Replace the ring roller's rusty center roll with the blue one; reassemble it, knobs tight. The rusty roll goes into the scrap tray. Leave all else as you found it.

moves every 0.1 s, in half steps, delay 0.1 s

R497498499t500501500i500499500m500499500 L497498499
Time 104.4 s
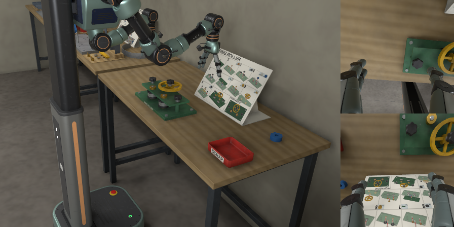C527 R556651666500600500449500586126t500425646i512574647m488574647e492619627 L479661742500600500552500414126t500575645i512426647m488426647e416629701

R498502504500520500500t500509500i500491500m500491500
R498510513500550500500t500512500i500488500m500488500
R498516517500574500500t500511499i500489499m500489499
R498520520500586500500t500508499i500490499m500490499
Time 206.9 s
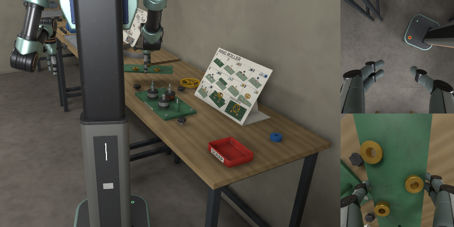C527 R473687769500600499502501600114t500434646i512564647m488565647e483623690 L357665690500600500544500410055t500537645i512465647m488464647e352626612

R501542497
R500542496
R501536497
R501530497
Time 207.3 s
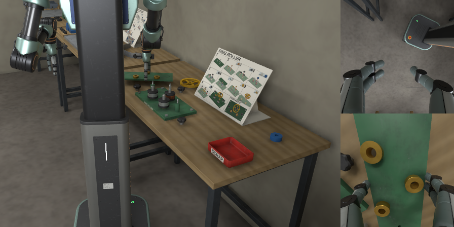C527 R473699769500600499502501600114t500434646i512564647m488565647e483621692 L357665690500600500544500410055t500537645i512465647m488464647e352626612

R501522497
R499514498
R499502498
hold
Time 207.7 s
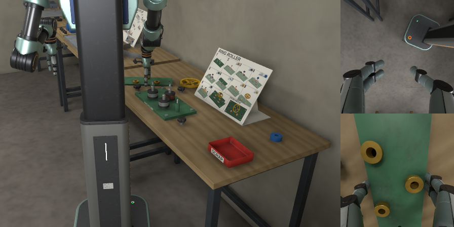C527 R473707769500600500502500600114t500434646i512564647m488565647e483620695 L357665690500600500544500410055t500537645i512465647m488464647e352626612

hold
R500502496t500524502i500480502m500481502
Rt500510502i500492502m500492502
Rt500500501i500501500m500501500
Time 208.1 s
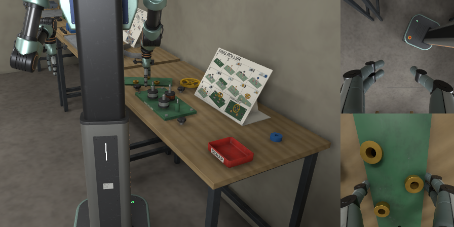C527 R473707769500600501502499600114t500433646i512564647m488564647e483619695 L357665690500600500544500410055t500537645i512465647m488464647e352626612

Rt500498500i500502500m500502500
Rt500498500i500503500m500503500
Rt500497500i500504500m500504500
Rt500494500i500506500m500506500
Rt500494500i500507500m500507500
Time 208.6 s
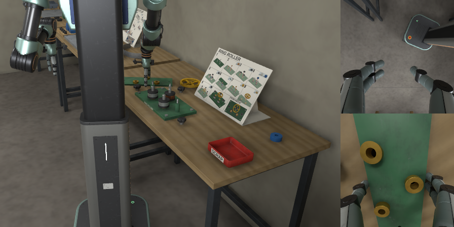C527 R473707769500600500502500600122t500430646i512568647m488569647e483619695 L357665690500600500544500410055t500537645i512465647m488464647e352626613

Rt500495499i500506500m500506500
hold
R502498496i500501500
R502484496m500499500
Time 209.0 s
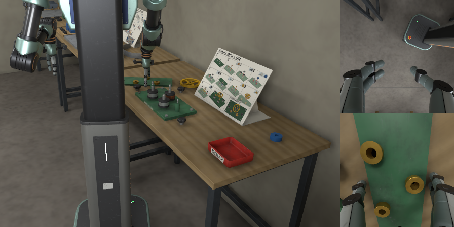C527 R473707769500600500502500600126t500423645i512577646m488577646e483619696 L357665690500600500544500410055t500537645i512465647m488464647e352626613

R501466497t500501500i500499500m500498500
R502460499t500502500i500498500m500498500
R502464499i500498500
R501478497m500499500
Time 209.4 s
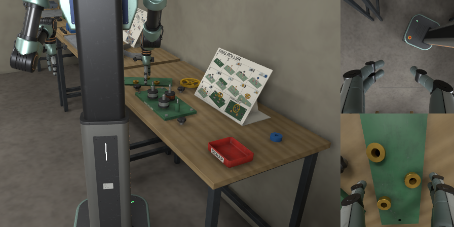C527 R473700769500600500502500600126t500425645i512575647m488575647e483621692 L357665690500600500544500410055t500537645i512465647m488464647e352626613

R501492497
hold
hold
hold
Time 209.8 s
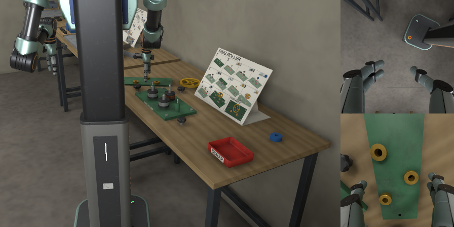C527 R473699769500600500502500600126t500425645i512574647m488574647e483621692 L357665690500600500544500410055t500537645i512465647m488464647e352626613

hold
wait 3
R505472493t500508500i500493500m500494500
R509446483500496500500t500513500i500488500m500488500
R518436460500492500500t500512500i500489500m500489500
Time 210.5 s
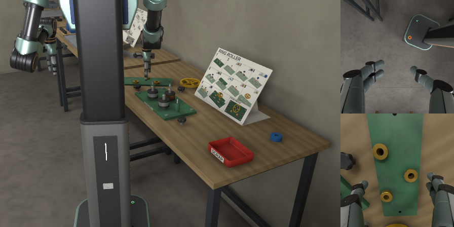C527 R474695768500600500502500600122t500430646i512569647m488569647e483622691 L357665690500600500544500410055t500537645i512465647m488464647e352626613

R531438434500486500500t500509500i500489499m500490499
R541454414500482500500t500506500i500489499m500490499
R545468405498482501500t500505500i500489500m500489500
R547474402498480501500t500505500i500489500m500488500
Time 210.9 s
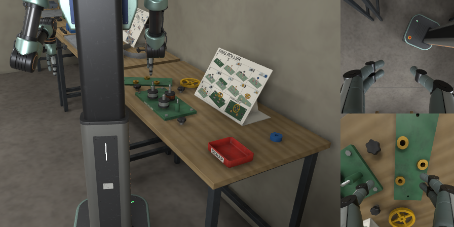C527 R481683753500600501491500600096t500442646i512554646m488555646e489628676 L357665690500600500544500410055t500537645i512465647m488464647e352626613

R547476402498480501500t500507500i500494500m500495500
R547476404498480501500t500508500i500495500m500495500
R546476403499480498500t500503500i500499500m500499500
R547476404500482500500t500503500i500493500m500493500
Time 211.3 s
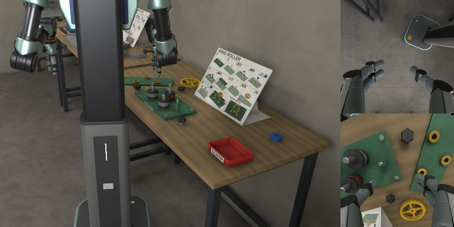C527 R491678732500600501476499597079t500450646i512546646m488547647e502631657 L357665690500600500544500410055t500537645i512465647m488464647e352626613

R547476404498482501500t500501500i500499500m500499500
R545476405498480501500i500499500m500499500
R544476408500480500500t500511500i500494500m500493500
R541480414500482500500t500503500i500501500m500501500
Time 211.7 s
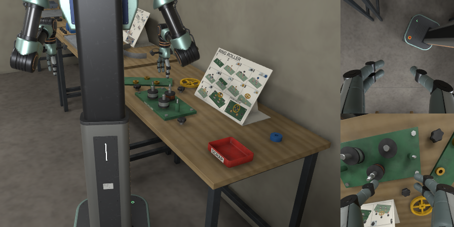C527 R503672708500600501460499592072t500453646i512542646m488543647e533617635 L357665690500600500544500410055t500537645i512465647m488464647e352626613

R535488427498486501500
R526502444498490501500i500504500
R513520467498494501500
R504524484
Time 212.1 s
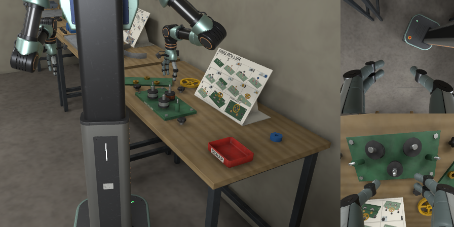C527 R509672696500600500453500588073t500454646i512544647m488544647e551600632 L357665690500600500544500410055t500537645i512465647m488464647e352626613

R501514495
R499502498
hold
hold
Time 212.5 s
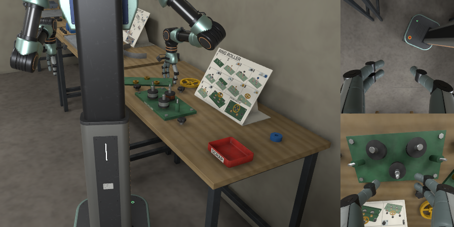C527 R509674695500600500452500588073t500454646i512544647m488545647e550600630 L357665690500600500544500410055t500537645i512465647m488464647e352626613

hold
hold
hold
R497500499
hold
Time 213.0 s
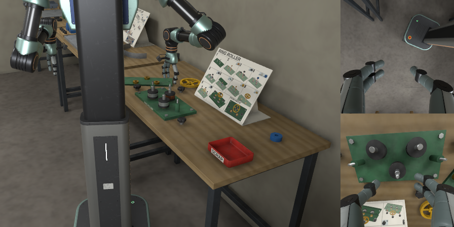C527 R509675695500600500452500588073t500454646i512544647m488545647e550600629 L357665690500600500544500410055t500537645i512465647m488464647e352626613

hold
hold
R497518499500498500500
R497538499
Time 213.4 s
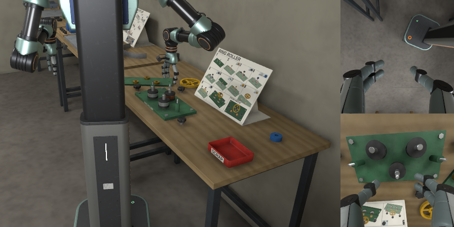C527 R509675696500600500452500588073t500454646i512545647m488545647e547602628 L357665690500600500544500410055t500537645i512465647m488464647e352626613

R497544499
R499544498
R499548498
R499546498
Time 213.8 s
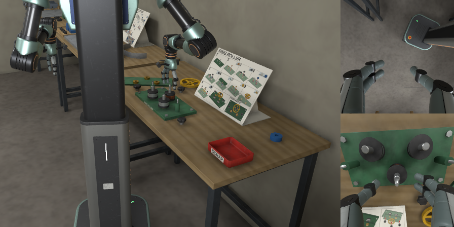C527 R508684695500600500452500588073t500454646i512545647m488545647e539609624 L357665690500600500544500410055t500537645i512465647m488464647e352626613

R499540498
R499532498
R500516500
R500506500
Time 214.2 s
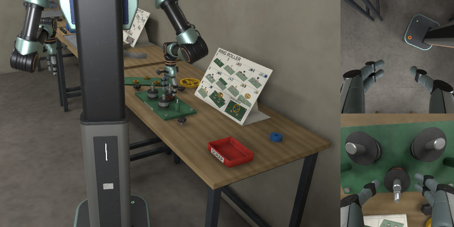C527 R508693695500600500451500587073t500454646i512545647m488545647e531614622 L357665690500600500544500410055t500537645i512465647m488464647e352626613

hold
hold
hold
R499498498t500505500i500495500m500495500
hold
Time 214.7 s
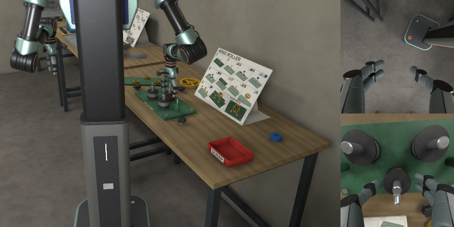C527 R508694695500600500452500587073t500454646i512544647m488544647e531614622 L357665690500600500544500410055t500537645i512465647m488464647e352626613

Ri500495500m500495500
Rt500505500i500495500m500495500
Rt500505500i500495500m500495500
Rt500505500i500495500m500495500
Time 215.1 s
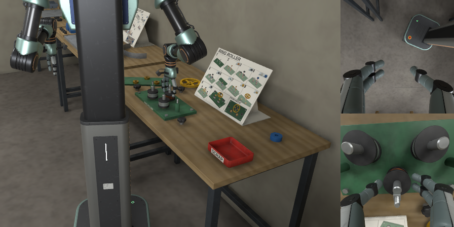C527 R508694695500600500452500587061t500460646i512538647m488538647e530614622 L357665690500600500544500410055t500537645i512465647m488464647e352626613

Rt500505500i500495500m500495500
Rt500500499i500495500m500495500
Rt500499500i500499500m500500499
Rt500510498i500494499m500493499
Rt500522495i500488497m500487497
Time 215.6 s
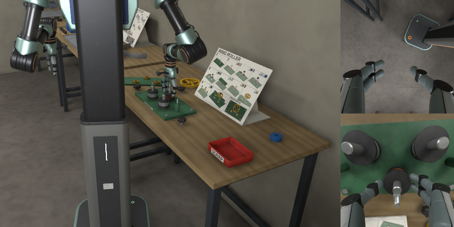C527 R508694695500600500452500587055t500462646i512534647m488534646e530614622 L357665690500600500544500410055t500537645i512465647m488464647e352626613

Rt500528492i500481496m500481496
R500490500m500481496
R500474500t500526492i500480495m500479495
R500462500
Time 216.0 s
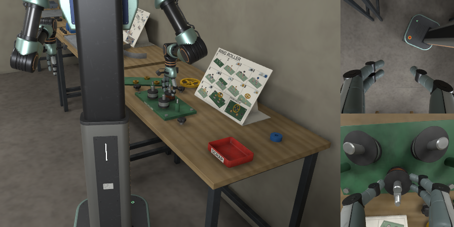C527 R508692695500600500452500588051t500465645i512533646m488534646e532613622 L357665690500600500544500410055t500537645i512465647m488464647e352626613

R500458500
R500456500
R498456501
R498458501
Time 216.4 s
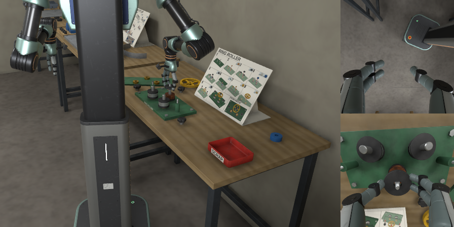C527 R508684695500600500452500588051t500465645i512533646m488534646e538609624 L357665690500600500544500410055t500537645i512465647m488464647e352626613

R500460500
R495462503
R485460513
R475472528
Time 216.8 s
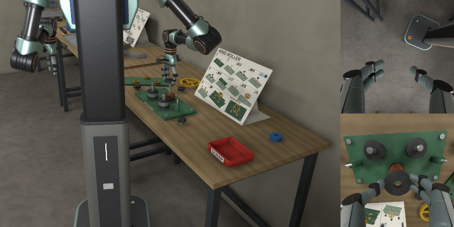C527 R508676696500600500452500587051t500465645i512533646m488534646e545604627 L357665690500600500544500410055t500537645i512465647m488464647e352626613

R463498540
R455516546
R446522554
R441526561
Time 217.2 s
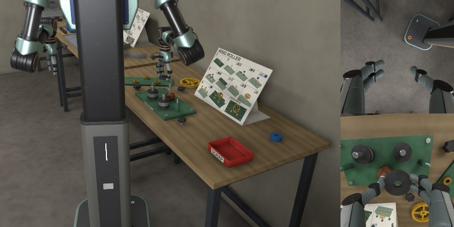C527 R499676706500600500452500588051t500465645i512533646m488534646e529619630 L357665690500600500544500410055t500537645i512465647m488464647e352626613

R442526563
R444524560
R459518544
R472510528
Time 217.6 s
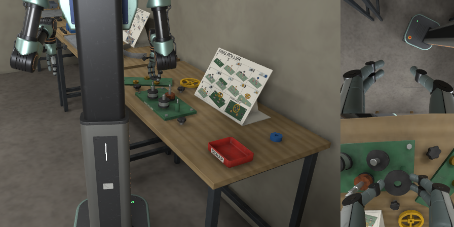C527 R486682719500600499452500587051t500465645i512533646m488534646e501631640 L356665690500600500544500410055t500537645i512465647m488464647e353626613

R486504512
hold
hold
R502498499
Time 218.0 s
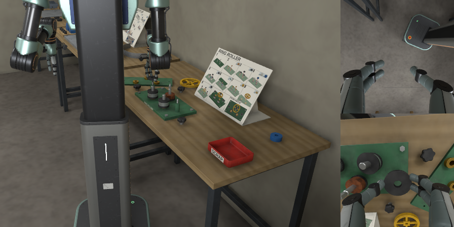C527 R484683722500600500451500587051t500465645i512533646m488534646e494632644 L357665690500600500544500410055t500537645i512465647m488464647e352626613

hold
hold
R501502497500502500500
R500506496
R500510496
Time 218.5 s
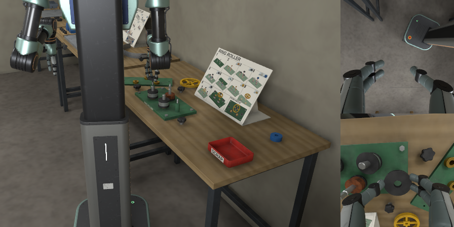C527 R484684722500600500452500588051t500465645i512533646m488534646e495632644 L357665690500600500544500410055t500537645i512465647m488464647e352626613

R500514496
R501518497
R501520497
R501520497
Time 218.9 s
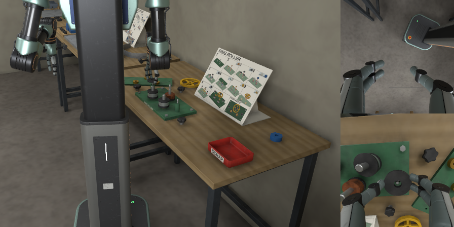C527 R484688722500600500452500588051t500465645i512533646m488534646e494632643 L357665690500600500544500410055t500537645i512465647m488464647e352626613

R501518497
R501512497
hold
hold
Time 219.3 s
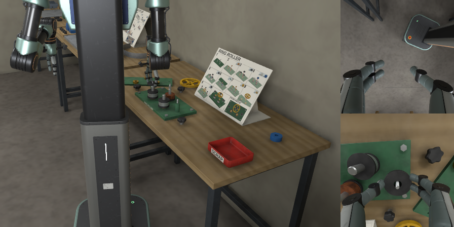C527 R484692722500600500452500588051t500465645i512533646m488534646e494632643 L357665690500600500544500410055t500537645i512465647m488464647e352626613

hold
R500498500
Rt500519496i500485497m500484497
Rt500507499i500495499m500495499
Rt500499500i500501500m500501500
Rt500498500i500502500m500502500
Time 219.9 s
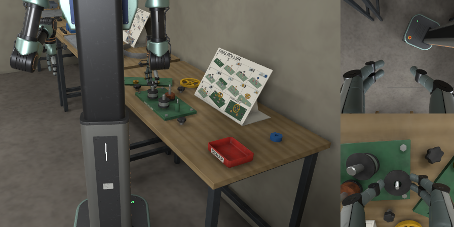C527 R484692722500600500452500588054t500463645i512534646m488535646e494632643 L357665690500600500544500410055t500537645i512465647m488464647e352626613

Rt500497500i500503500m500503500
Rt500497500i500504500m500504500
Rt500494500i500507500m500506500
Rt500496500
hold
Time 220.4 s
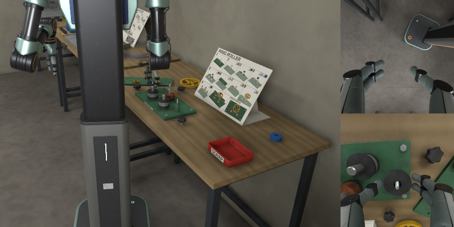C527 R484692722500600500452500588064t500459645i512539646m488540646e494632643 L357665690500600500544500410055t500537645i512465647m488464647e352626613

Rt500499500
R501496497
R501478497
R501460497
R502456499
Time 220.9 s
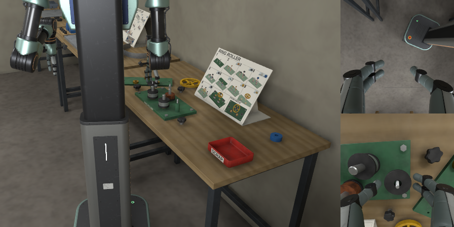C527 R484690722500600500452500588067t500457645i512542646m488542646e494632643 L357665690500600500544500410055t500537645i512465647m488464647e352626613

R502458496
R509454488
R523450475
R542460453
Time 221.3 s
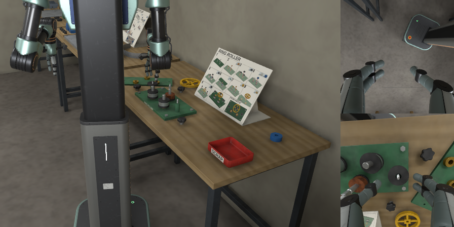C527 R485679720500600500452500588067t500457645i512542646m488542646e499631642 L356665690500600500544500410055t500537645i512465647m488464647e352626613

R560474436
R568480429500500500500
R563482432
R557488438
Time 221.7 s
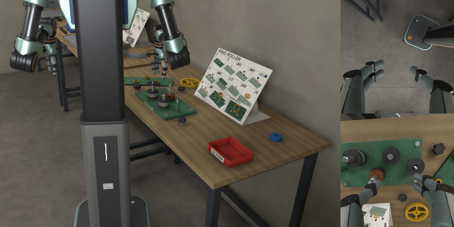C527 R498673707500600500452500588068t500457645i512542646m488542646e527620631 L357665690500600500544500410055t500537645i512465647m488464647e352626613

R551494443
R539506455
R522522474
R508534491
